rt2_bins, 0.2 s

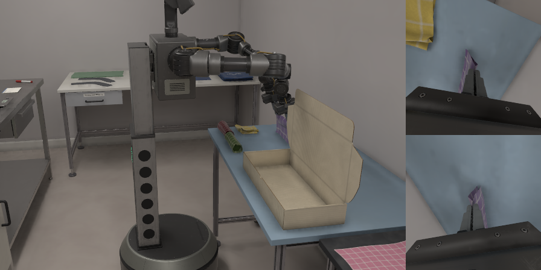R 628 -154 129, 31 4 -95, -95 5 -31, 2. L 640 56 126, 30 -8 -95, 95 -5 31, 2. Base. Camera -221 -1989 776, 20 92 -34, 98 -21 -1

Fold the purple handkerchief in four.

0 122 128 122 128 116 126 247 122 128 122 129 117 126 246 128 128 128
